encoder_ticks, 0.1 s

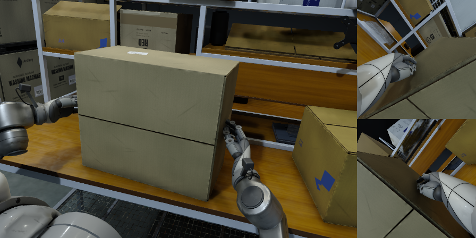R joints 1 49 9 112 -74 18 -145, 579 -326 179, 45 89 7, 87 -46 18, 20, tips 28 93 112, 32 124 127, 6 135 133, -21 125 129. L joints 35 45 -39 132 5 -47 145, 616 57 195, 32 -95 -3, -94 -33 6, 19, tips 27 -92 112, 32 -121 128, 6 -133 134, -20 -122 129. Torso joints 642. Camera -83 -381 494, 90 21 -38, 26 -96 7
2054,2607,2146,3318,1202,2251,399,20,28,93,112,32,124,127,6,135,133,-21,125,129,2448,2562,1608,3547,2104,1516,3695,19,27,-92,112,32,-121,128,6,-133,134,-20,-122,129,642

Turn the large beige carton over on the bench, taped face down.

2069,2619,2142,3319,1210,2266,408,20,26,85,119,32,120,129,6,123,138,-20,119,131,2466,2569,1606,3549,2134,1524,3694,19,25,-84,120,32,-118,129,5,-121,139,-20,-118,131,642
